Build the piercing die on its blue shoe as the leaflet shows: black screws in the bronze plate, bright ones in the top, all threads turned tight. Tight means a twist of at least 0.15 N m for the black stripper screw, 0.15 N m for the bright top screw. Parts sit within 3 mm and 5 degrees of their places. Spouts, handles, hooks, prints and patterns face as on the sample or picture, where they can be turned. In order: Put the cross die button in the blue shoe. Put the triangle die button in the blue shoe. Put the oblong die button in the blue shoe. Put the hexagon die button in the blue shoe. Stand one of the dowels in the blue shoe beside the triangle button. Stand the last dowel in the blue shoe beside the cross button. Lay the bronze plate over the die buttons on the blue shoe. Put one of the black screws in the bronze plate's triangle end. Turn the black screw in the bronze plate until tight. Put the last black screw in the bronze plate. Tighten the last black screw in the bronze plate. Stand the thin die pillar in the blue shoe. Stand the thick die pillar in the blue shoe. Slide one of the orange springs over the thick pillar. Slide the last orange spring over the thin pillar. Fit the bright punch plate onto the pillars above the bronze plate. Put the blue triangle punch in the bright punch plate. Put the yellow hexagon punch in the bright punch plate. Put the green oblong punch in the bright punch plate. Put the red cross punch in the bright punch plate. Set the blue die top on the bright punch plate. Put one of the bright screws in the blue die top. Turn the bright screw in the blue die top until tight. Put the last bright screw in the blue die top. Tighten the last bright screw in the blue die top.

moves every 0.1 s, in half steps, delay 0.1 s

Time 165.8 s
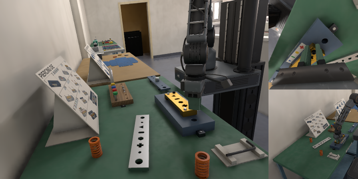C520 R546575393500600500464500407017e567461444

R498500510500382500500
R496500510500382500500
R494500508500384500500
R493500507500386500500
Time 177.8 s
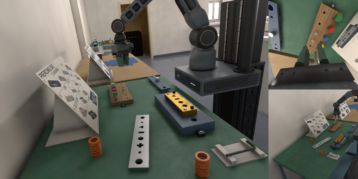C520 R475547483501600499427500432028e548454487

R421502600501502501500
R423508598
R435518583
R451526562
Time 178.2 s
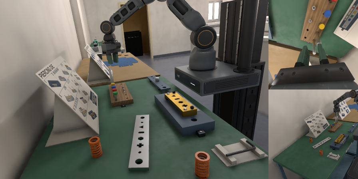C520 R459547504500600500426500433028e536463495

R471530534
R487528513
R497518503
hold
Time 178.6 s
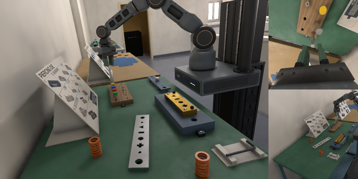C520 R452553513500600500426500433028e529470499

hold
hold
R499506499500502500500
R501516499
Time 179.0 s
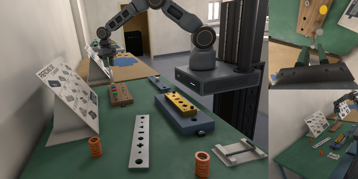C520 R452553513500600500425500433028e528470499

R501530499
R500540500501500499500
R500544500
R500544500
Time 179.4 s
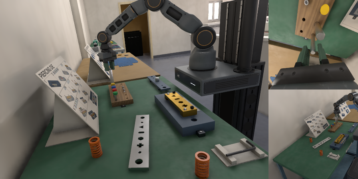C520 R452560512501600501425501434028e527472499

R503542500
R501540501
R500530500
R500518500
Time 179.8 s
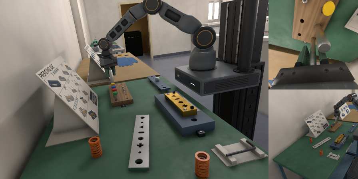C520 R452569513501600501425501434028e524476499

hold
hold
R500500500500500500472
hold
hold
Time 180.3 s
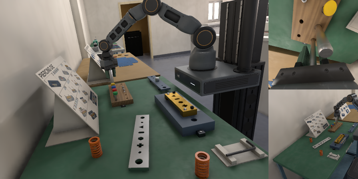C520 R452570513501600501425501434028e523477500

hold
hold
hold
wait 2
R500484500
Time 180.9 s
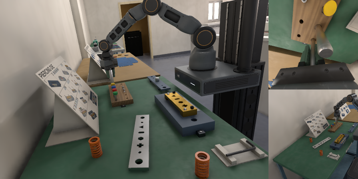C520 R452570512501600501425501434016e523477500

R500466500
R500442500
R500422500
R503400497
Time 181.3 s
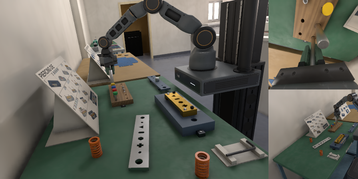C520 R452564512501600501425501434016e525474499

R506384494
R511378489
R520380483
R533386471
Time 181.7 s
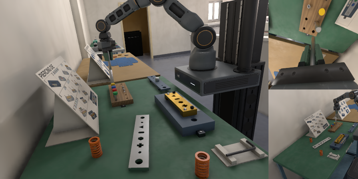C520 R454540511501600501425501434016e533465497

R546394458
R563412444500500500500
R576434434
R586460425
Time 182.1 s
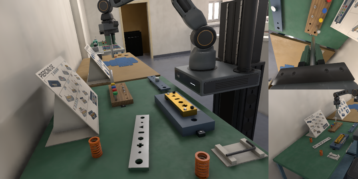C520 R464518503500600501425501434016e546455493

R590478417
R593496418
R593508418
R593518418
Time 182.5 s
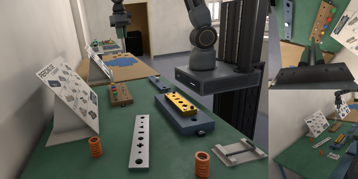C520 R482512486500600501425501434016e566447488

R593526418
R591536419
R589544422
R584552423
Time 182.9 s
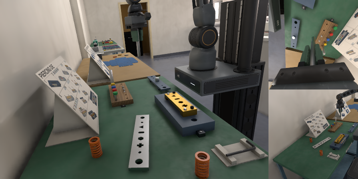C520 R502518468500600501425501434016e581444487

R583558424
R579570432
R571580439
R557596450
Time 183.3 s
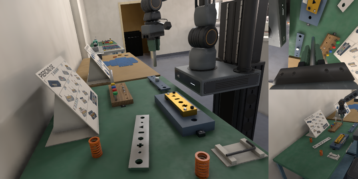C520 R520530453500600501425501434016e587444489

R543606461
R527602476
R514590489
R506564497
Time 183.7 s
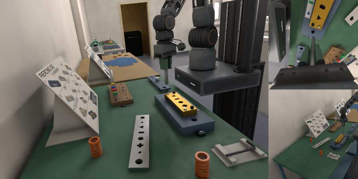C520 R530554444500600501425501434016e575445480

R503540500
R500518500
hold
hold
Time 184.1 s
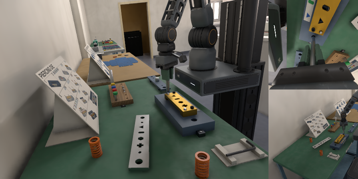C520 R530561443500600501425501434016e572446477

hold
R501500501
R501502501499500501500
R501506501
R500510500
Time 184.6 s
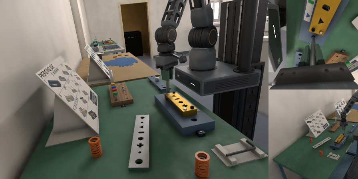C520 R530562444500600500425500434016e572446477

R500514500
R500516500
R501518501
R501524501
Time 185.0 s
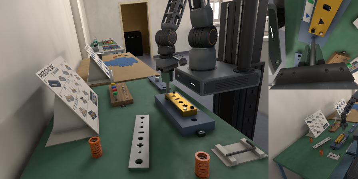C520 R530564444500600500425500434016e570447476

R501530501
R501532501
R501534501
R501536501
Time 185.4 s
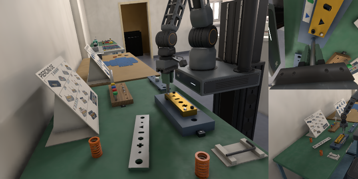C520 R530566444499600500425499434016e568447474

R501536501
R503534503
R503534503
R503536503
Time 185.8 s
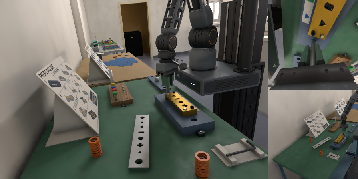C520 R530569444499600500425499433016e566448472

hold
R503532503
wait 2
R501514501
R501502501501500499511
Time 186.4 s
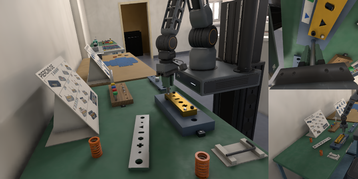C520 R530570444499600500425499433016e565449472

R501500501
R501498501
hold
R500496500
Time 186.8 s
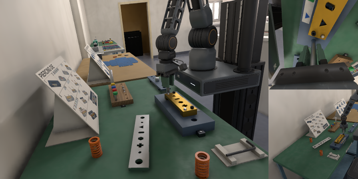C520 R530570444500600500425500433027e566449472

R500484500
R500470500
R500454500
R500444500
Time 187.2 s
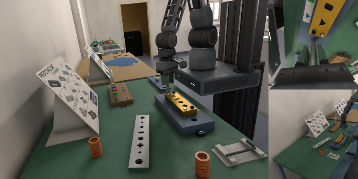C520 R530566444500600500425500433027e569447475

R499440501
R494440503500500500506
R477446517
R456454535
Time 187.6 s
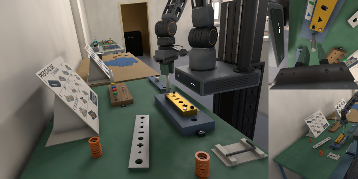C520 R530553444499600500425500433027e578445482

R429468553
R410480566
R402488574
R400492575
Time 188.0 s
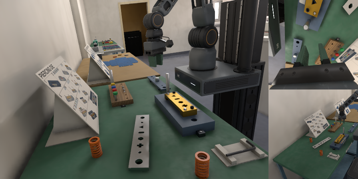C520 R513545456500600500425500433033e574445484

R400494575
R400498575
R400500575
R400500575
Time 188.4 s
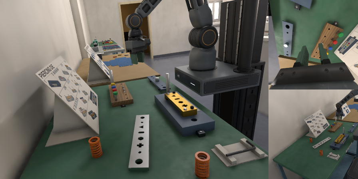C520 R495543471500600500425500433033e564447484

R397504575
R397506575
R400510575
R406516573
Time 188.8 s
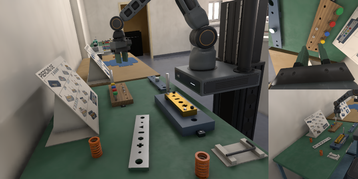C520 R470544489500600500425500433033e544457489

R423528559
R443536542
R467536521
R487532507
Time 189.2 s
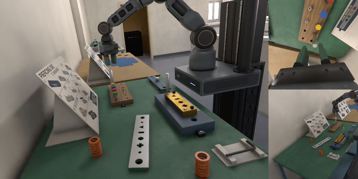C520 R457548500500600500425500434033e534464493

R497520500
hold
hold
hold
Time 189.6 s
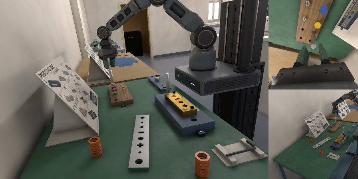C520 R455553501500600500425500433033e531467493

R500508500
R499518499
R499532499
R501540499
R501546499
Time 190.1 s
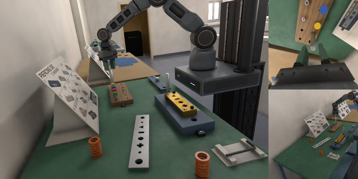C520 R455556500500600500425500433033e530468493

R500546500
R500544500
R500540500
R501530501
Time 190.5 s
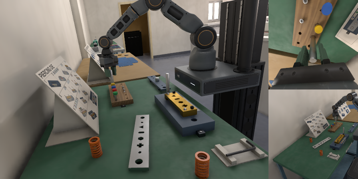C520 R455567500500600500425500433033e526472494

R500518500
R500508500
hold
hold
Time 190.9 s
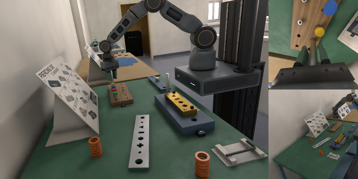C520 R455571500500600500425500433033e525474494

R500498500500500500468
hold
R500500500
hold
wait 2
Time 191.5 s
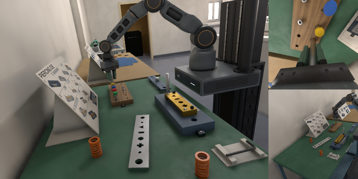C520 R455571500500600500425500433020e525474494

hold
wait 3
R500484500
R500466500
R501442499
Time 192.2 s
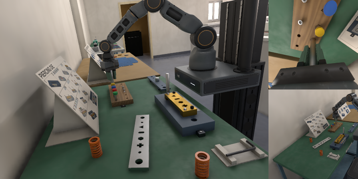C520 R455570500500600500425500433020e525473494

R504424493
R519410473
R536408451
R556426428
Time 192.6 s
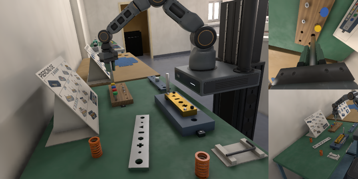C520 R457555498500600500425500433020e532466492

R566446413
R572462405
R575474402
R576482400
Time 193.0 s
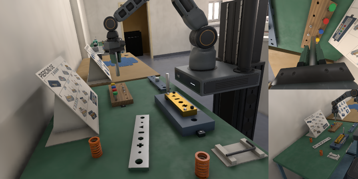C520 R470542480499600501425500433020e546455486

R576488400
R575492399
R576494398
R575496399
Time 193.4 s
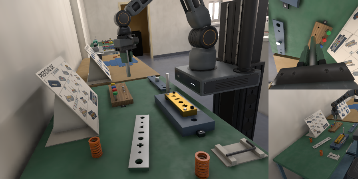C520 R488539456499600501425500433020e560449479

R576500400
R577502399
R575504399
R575506399
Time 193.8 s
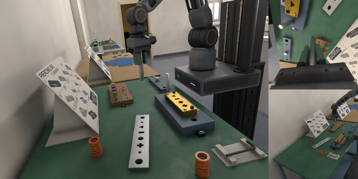C520 R502539437499600501425500433020e565448476

R575508399
R576510398
R576514398
R575518399
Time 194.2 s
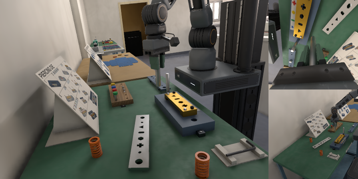C520 R521541413499600501425500433020e569449467

R573524400
R572536402
R567548409
R552560433
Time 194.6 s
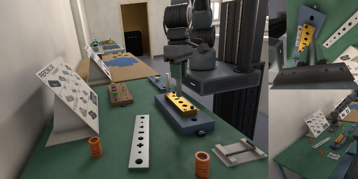C520 R536548392499600501425500433020e569454454

R533566457
R514554480
R504538493
R501518499
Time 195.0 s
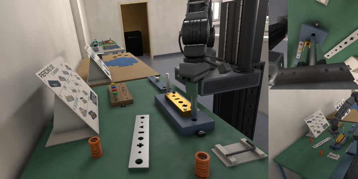C520 R542559384499600501425500433020e569459447

hold
hold
R499498501
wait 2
R500500500
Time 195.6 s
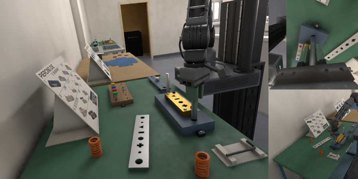C520 R542561384499600500425500433020e568460445

R497502500
R497506500
R499508501
R501510501
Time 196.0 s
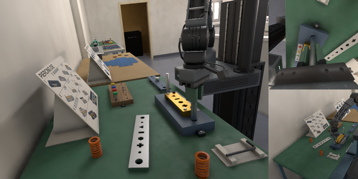C520 R542563384499600500425500433020e568460445

R501512501
R501516501
R500522503
R500530503
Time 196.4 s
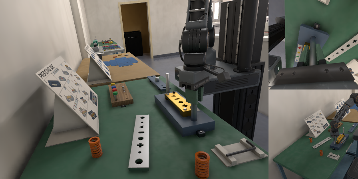C520 R542564384499600500425499433020e567461444

R500534503
R500536503
R500542503
R500544503
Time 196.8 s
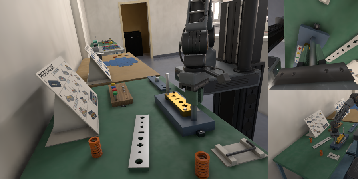C520 R542565384499600499425499433020e567461443

R501544504
R501546504
R501546504
R501546504
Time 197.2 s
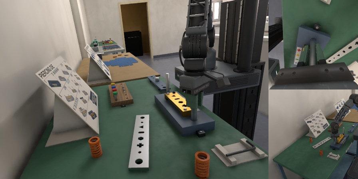C520 R542569384499600499425499433020e567462442

R501546504
R500548506
R500542506
hold
hold
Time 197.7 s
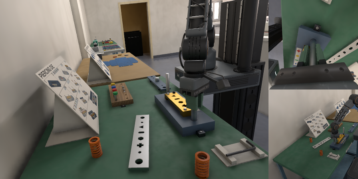C520 R542570384499600499426499433020e566463441

R500520503
R500504503503502500510
R500500500
hold
R500500503501500499500
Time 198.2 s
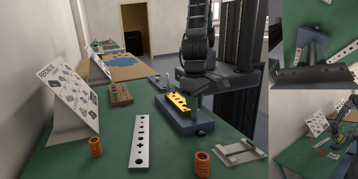C520 R542570384499600500425500433020e567463442

hold
hold
hold
hold
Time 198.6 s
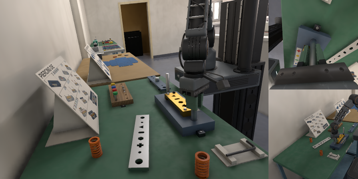C520 R542570384500600500425500433021e566463442

R500500500
hold
R500498500
R500484500
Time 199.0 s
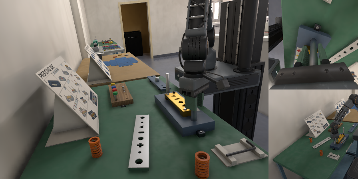C520 R542569384500600501425501434030e566463442

R500466500
R500450500
R500440500
R500436500
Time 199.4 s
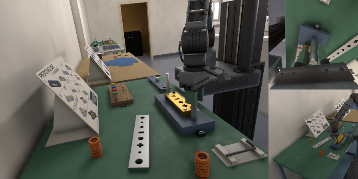C520 R542563384500600501425500434030e568460445

R497438494500500500519
R493450470
R489468443499504499500
R483492411494510497500
